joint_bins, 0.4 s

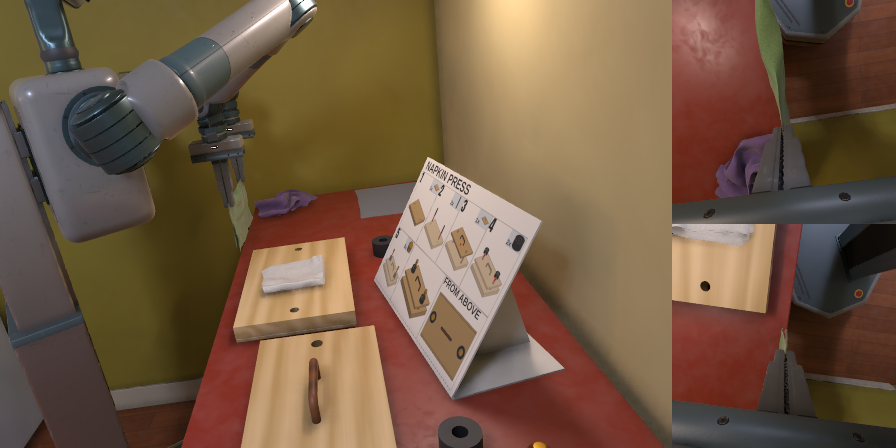R joints 113 -10 -112 117 -79 57 60, 353 134 162, 0 1 -100, -85 52 0, 2. L joints 93 64 -98 127 88 -85 -59, 472 330 160, -1 0 -100, -85 52 1, 2. Torso joints 750. Base. Camera -73 -1126 565, 47 80 -36, 83 -54 -14

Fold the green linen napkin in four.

117 136 120 122 126 125 114 0 122 115 125 113 126 129 127 0 128 128 128 128
